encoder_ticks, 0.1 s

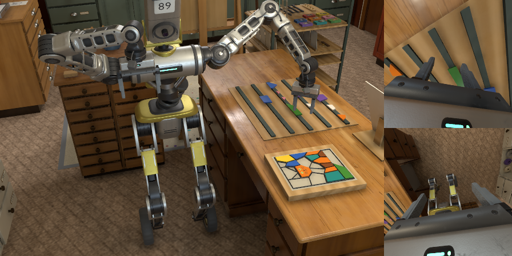R joints 136 39 -97 110 -48 99 -107, 318 -126 352, 0 0 -100, 0 -100 0, 110. L joints 34 126 -79 106 -65 49 -66, 156 587 71, 0 0 -100, -65 -76 0, 63. Torso joints 345. Base. Camera 1485 -179 931, -83 16 -54, 22 97 -5
3600,2487,949,3305,1501,3169,830,110,2440,3484,1153,3260,1304,2604,1298,63,345,0,0,2048

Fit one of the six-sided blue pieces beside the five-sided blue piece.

3600,2487,949,3305,1501,3169,830,110,2480,3550,1036,3260,1351,2566,1247,63,345,0,0,2048
